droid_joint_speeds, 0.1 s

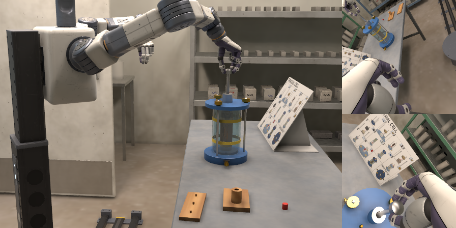R joints 129 48 -123 100 84 -61 55, 612 -251 362, 0 -1 -100, 100 -5 0, 21, tips 14 27 124, 24 63 125, 6 64 125, -10 43 56, -22 42 51. L joints 110 53 -114 45 140 -102 -101, 565 457 332, 0 0 -100, 11 99 0, 39, tips 15 -20 125, 23 -73 125, 7 -74 125, -10 -40 66, -21 -39 59. Torso joints 735. Base. Camera -369 -1624 577, 46 86 -23, 88 -47 0

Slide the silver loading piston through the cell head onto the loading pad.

[-0.21, 0.03, -0.03, 0.10, -0.28, 0.14, 0.20, 0.93, 0.000, 0.000, 0.000, 0.000, 0.000, 0.000, 0.000, 0.000, 0.000, 0.000, 0.000, 0.000, 0.000, 0.000, 0.000, 0.01, -0.01, 0.00, -0.02, 0.00, -0.02, 0.00, 0.60, 0.000, 0.000, 0.000, 0.000, 0.000, 0.000, 0.000, 0.000, 0.000, 0.000, 0.000, 0.000, 0.000, 0.000, 0.000, -0.009, 0.000, 0.000, 0.00]
